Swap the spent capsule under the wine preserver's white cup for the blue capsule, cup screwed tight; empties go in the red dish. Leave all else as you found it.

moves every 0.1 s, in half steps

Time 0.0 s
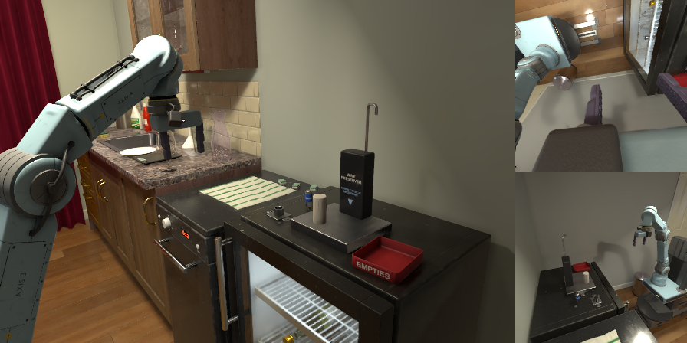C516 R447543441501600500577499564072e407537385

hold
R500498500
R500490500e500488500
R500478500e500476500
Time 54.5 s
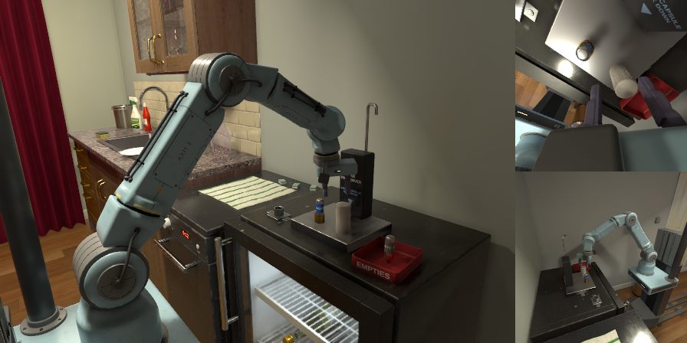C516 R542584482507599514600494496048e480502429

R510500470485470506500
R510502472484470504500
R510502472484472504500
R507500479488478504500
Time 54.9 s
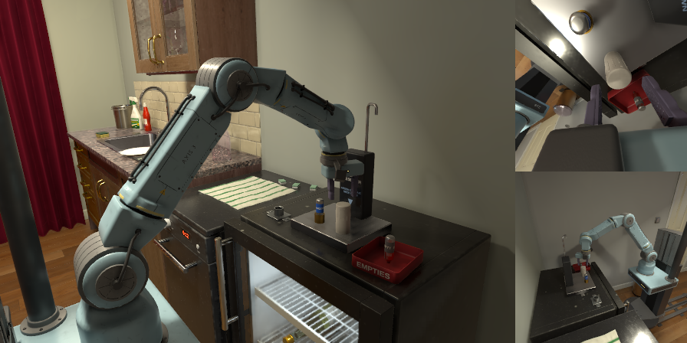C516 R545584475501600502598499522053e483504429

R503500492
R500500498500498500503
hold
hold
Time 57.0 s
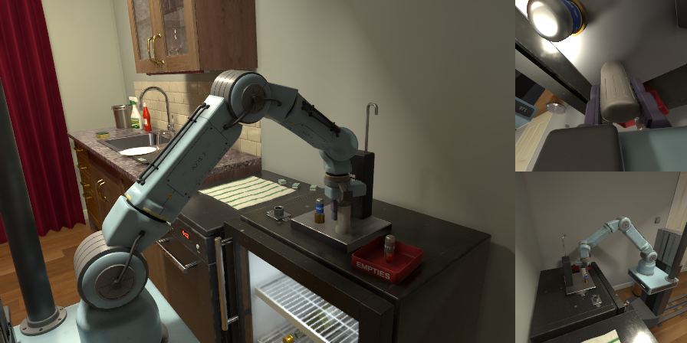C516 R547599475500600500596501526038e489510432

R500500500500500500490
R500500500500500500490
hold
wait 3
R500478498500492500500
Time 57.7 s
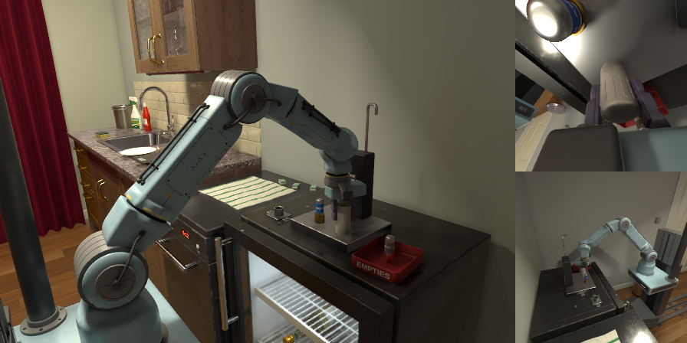C516 R547599475500600500596501526038e489511432

R501454496500482500500
R501432496500472500500
R501426496500468500500
R498426500500466500500
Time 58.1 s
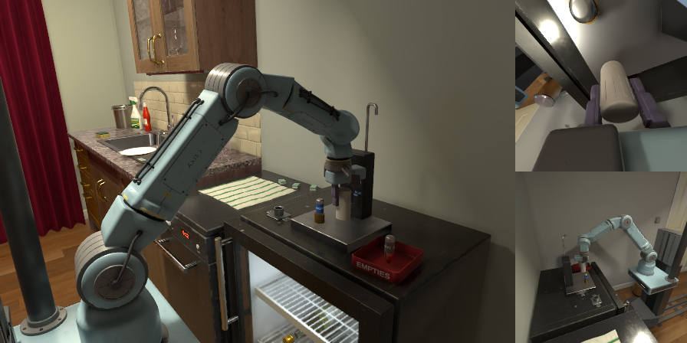C516 R547586474500600500590500544038e487507428

R495436507500464500500
R492454515500464500500
R487470520500466500500
R482482527500466500500
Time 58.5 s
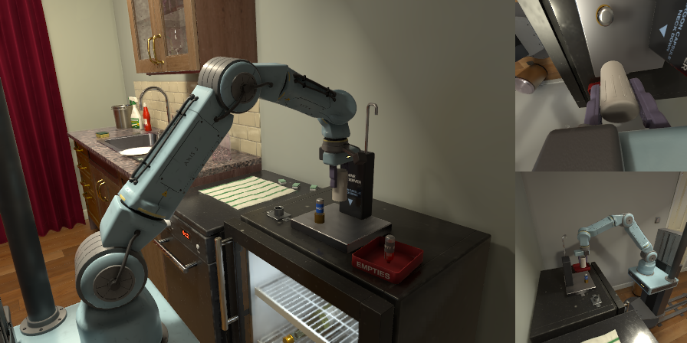C516 R546575477500600500575500566038e484504427

R476490534500466502500
R475496536500466502500
R477500538500466500500
R479504535500466500500
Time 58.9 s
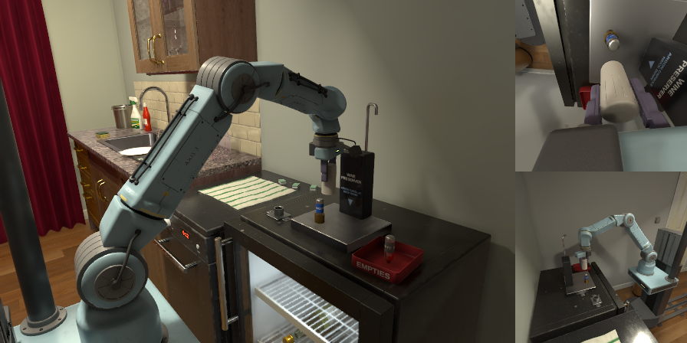C516 R540573484500600500555500583038e483504429

R480510531500466500500
R489516520500468500500
R495520511500474500500
R501516504500486500500
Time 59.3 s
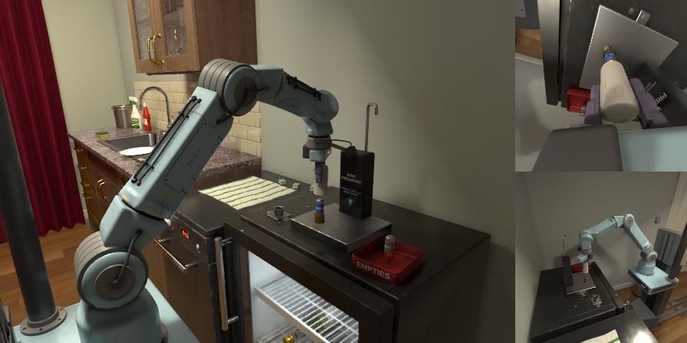C516 R537576489500600500536500593038e484506430

R500506500
hold
hold
R502514500500484500500
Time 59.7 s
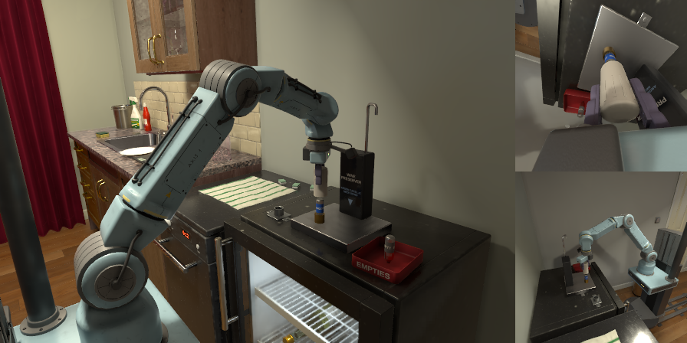C516 R537577489500600500532500595038e485506430

R504528499500470500500
R506536499500464500500
R504536499500464500500
R504538497500464500500
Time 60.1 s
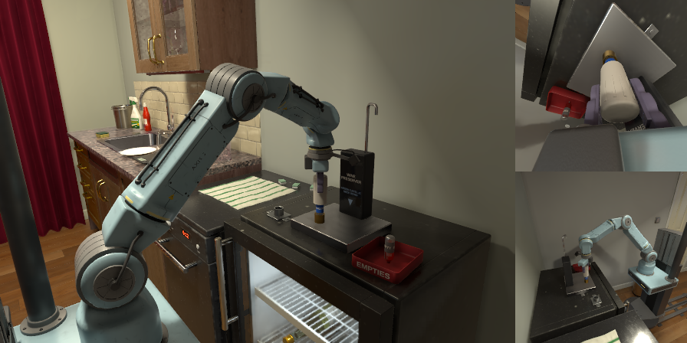C516 R538583489500600500511500599038e488508430

R504536499500466500500
R502530500500478500500
R500524500500492500500
R502522500
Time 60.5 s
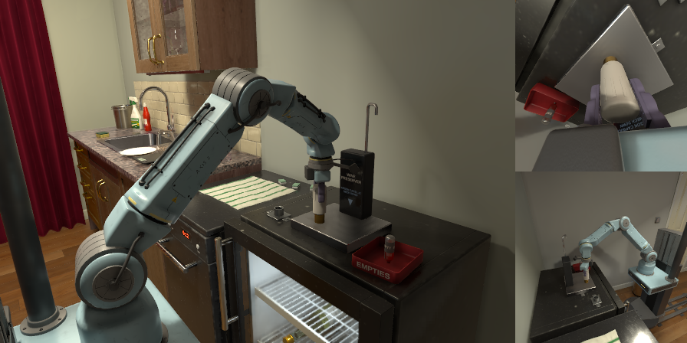C516 R539591489500600500491500600038e491511430

R502520500
R500512500
hold
hold
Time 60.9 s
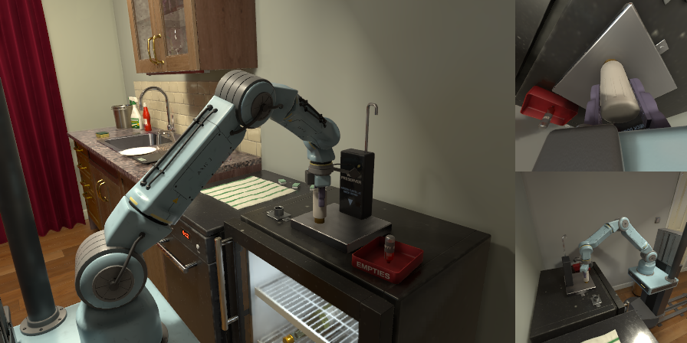C516 R539594489500600500491500600038e492512430

R500506500
R500514500
R500518500
R500514500500502500500
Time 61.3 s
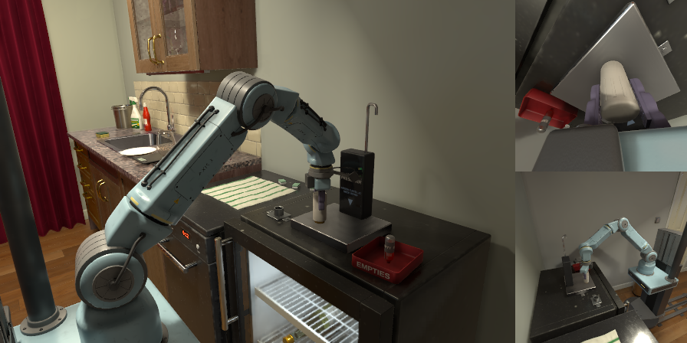C516 R539597489500600499491501600038e492513431

R496508501502520500500
R494504501500544500500
R490504503500568500500
R487504506500588500500
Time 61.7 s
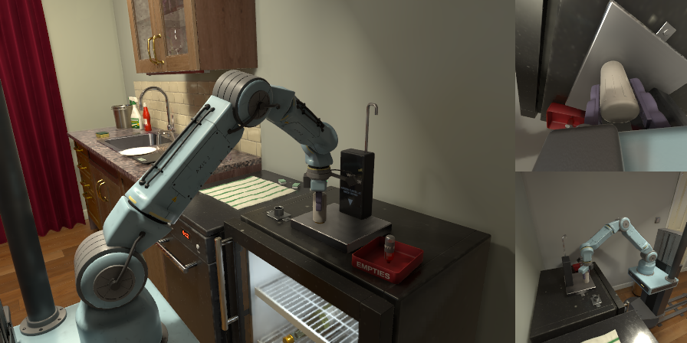C516 R537597489500600500529500596038e490512432

R487504510500600500500
R488504514500608500500
R490504516500610498500
R494504517500608498500
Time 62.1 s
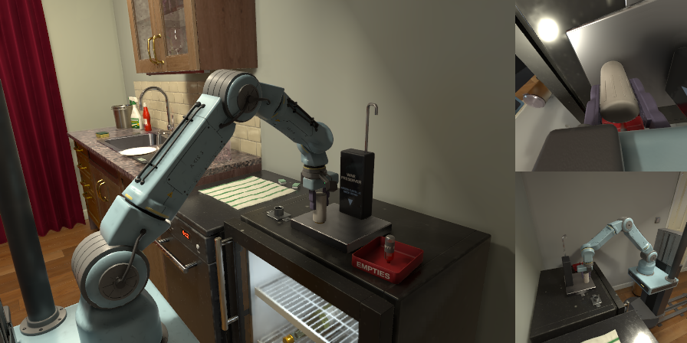C516 R534597491500600500589501546038e485510438

R499502518500610498500
R503502520500614498500
R507502519500616498500e476510544
R509502519500616498500
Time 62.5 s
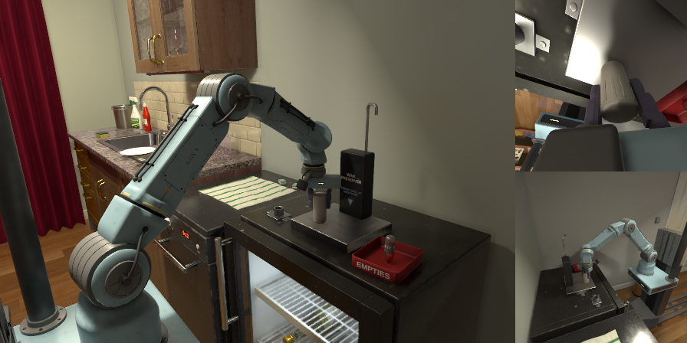C516 R534597495499600500593501464038e480512446

R512502516500616498500
R516502512500616498500
R519502509500616498500
R519502505500614498500
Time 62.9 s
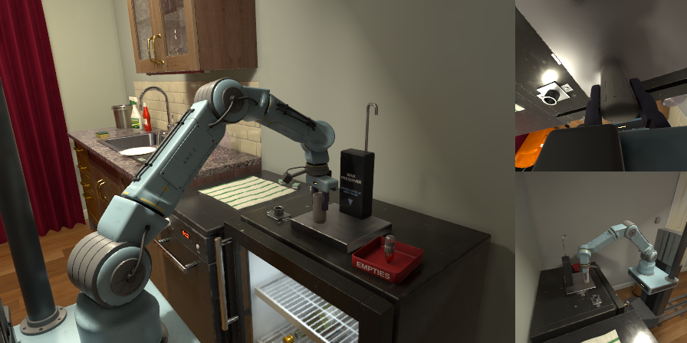C516 R537597498499600500543501410038e477515453

R520502501499614496500
R520502497498614498500
R519502493498616498500
R517502490498616498500
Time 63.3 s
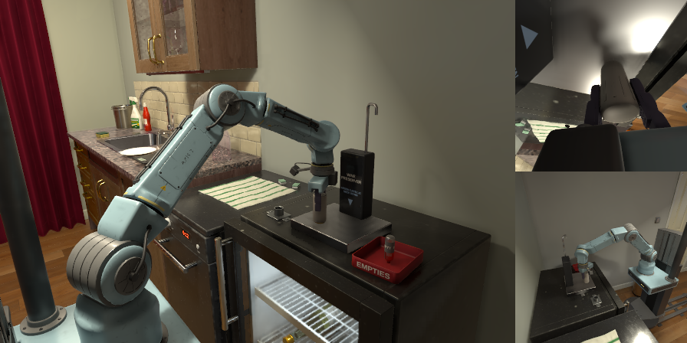C516 R541597497499600501450500413038e475519459

R514502486498616498500
R510500484498614498500
R506500483498602498500e480518529
R502500486498588498500
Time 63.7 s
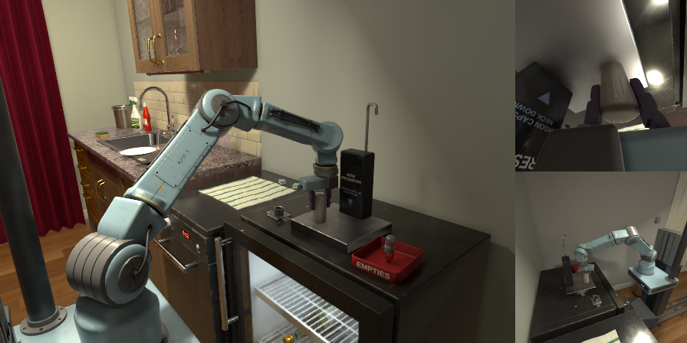C516 R544598494500600501403500476038e472523464

R500500488498568498500
R499500492498546498500
R499500496498526498500
hold
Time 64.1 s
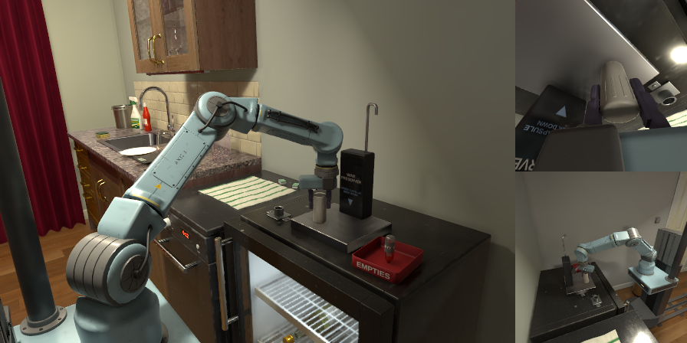C516 R544598493500600501400500506038e470525467

hold
R500500500498500498513
hold
hold
